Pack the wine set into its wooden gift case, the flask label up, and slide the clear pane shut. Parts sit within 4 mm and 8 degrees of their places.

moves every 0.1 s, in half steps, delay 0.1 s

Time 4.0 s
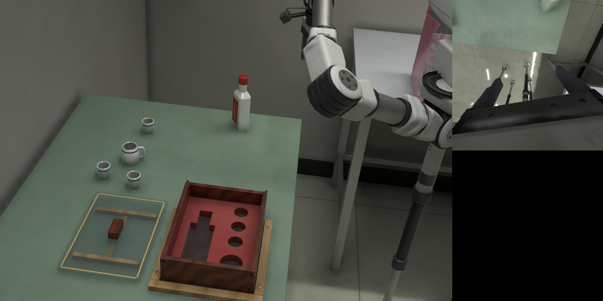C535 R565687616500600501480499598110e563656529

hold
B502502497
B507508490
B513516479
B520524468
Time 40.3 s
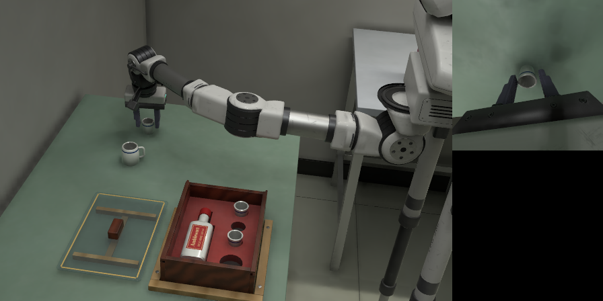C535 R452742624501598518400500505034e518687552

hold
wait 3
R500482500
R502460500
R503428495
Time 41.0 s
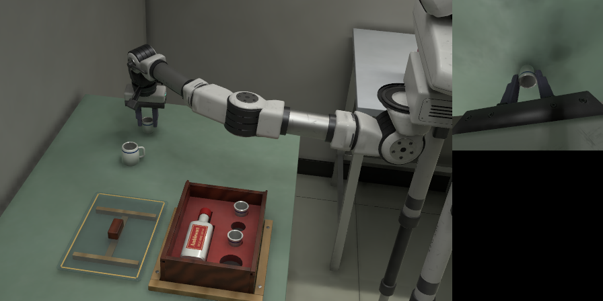C535 R452740624501598518400500505034e518687552

R508406486
R521404466500502500500
R535418443
R547446419
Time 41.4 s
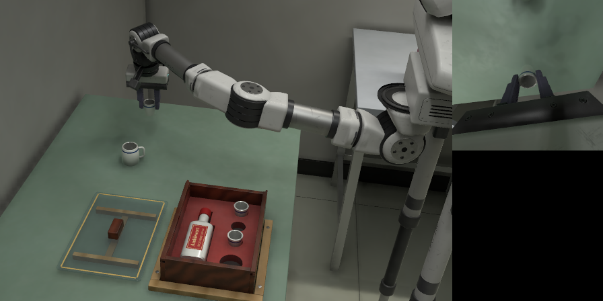C535 R455723619500598518400499506034e519678548

R555472407500502498500
R561490402
R560496401500504498500
R562498400
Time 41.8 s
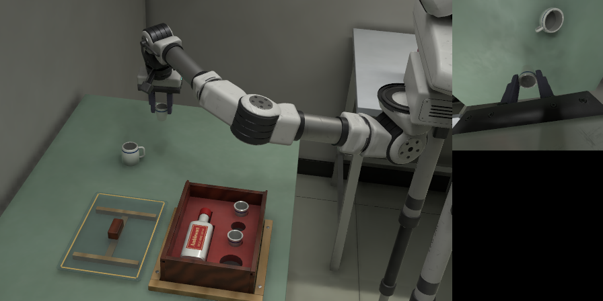C535 R467717598501598517400499507034e524673518

R562500400
R562500400500502498500
R562500400
R562500400500504500500
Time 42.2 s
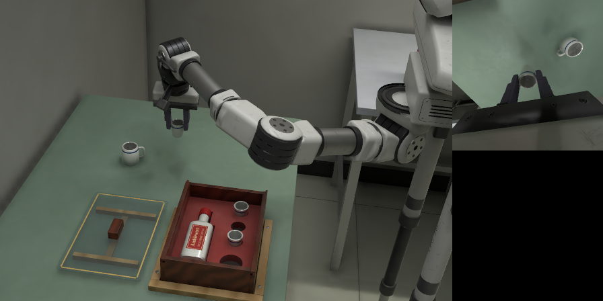C535 R480717578501599517400500508034e534672497

R562500400
R562500400502502498500
R562498400502502498500
R562498400
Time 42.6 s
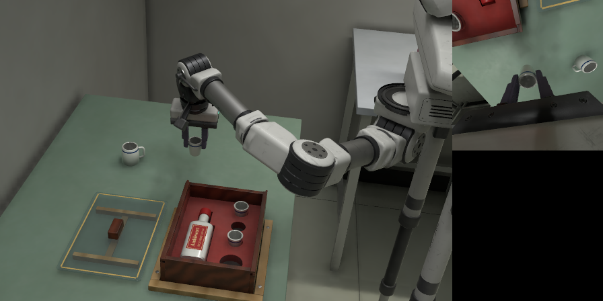C535 R492717557501598518401499510034e549674478

R562498400500504498500
R562500400
R560500401
R560500401500502500500
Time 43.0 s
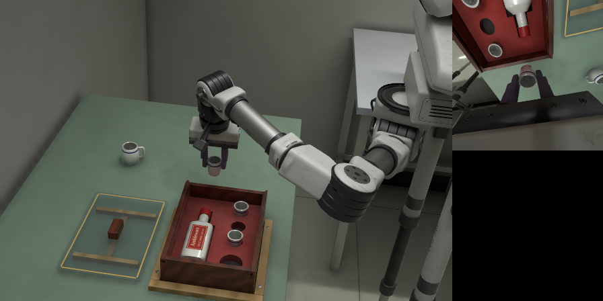C535 R504716537502598518401500512034e568676465

R561504404
R553524416500502500500
R543546432500502498500
R527556457500502498500
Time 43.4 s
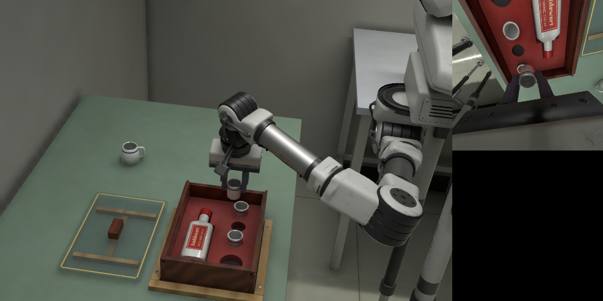C535 R515721519502598518401499513034e586683457

R513550480
R503532495
R500516500
R500506500
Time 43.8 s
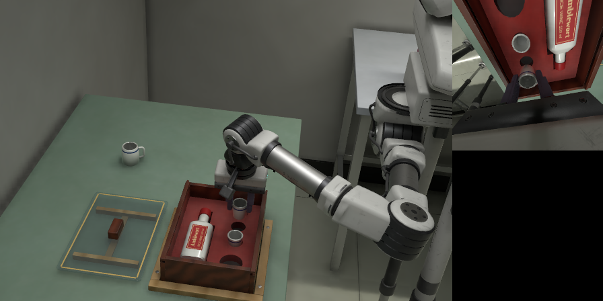C535 R517728516502598518401500514034e589687456

hold
hold
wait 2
R498514498
R498530498498500502500
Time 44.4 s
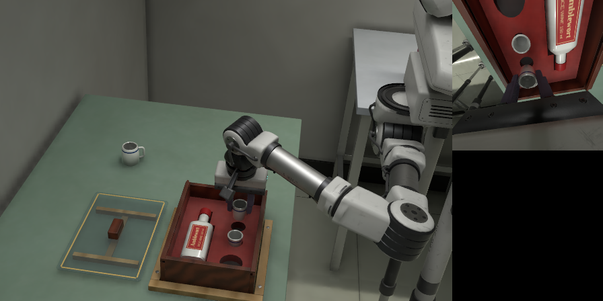C535 R516729516502598518401500514034e589688456

R500542498
R500542498498500502500
R500538500
R500532502
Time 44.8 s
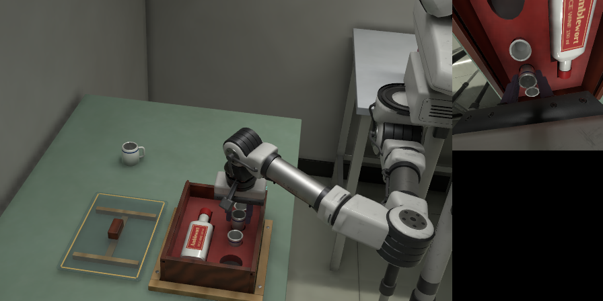C535 R516738516501599517401499514034e590692456

R500522500
R500510500
hold
R500502500
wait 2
R500502500500500500510
hold
